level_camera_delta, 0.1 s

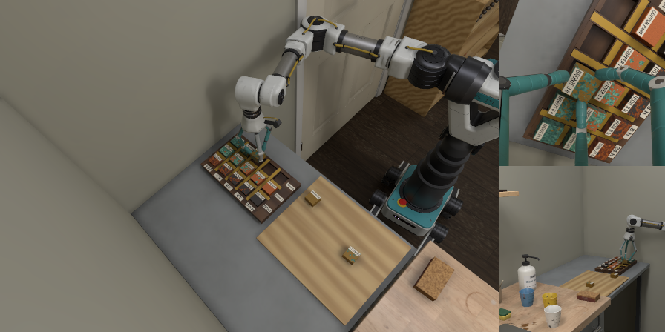R -88 1076 659, 0 99 -14, -73 -10 -68, 40, tips 0 -25 198, 24 13 199, -24 13 199. Base. Camera 1145, -10 87 49, 99 11 0

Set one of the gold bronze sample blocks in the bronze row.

R499511499500501500485t500505499i486496496m514496496 B500500500
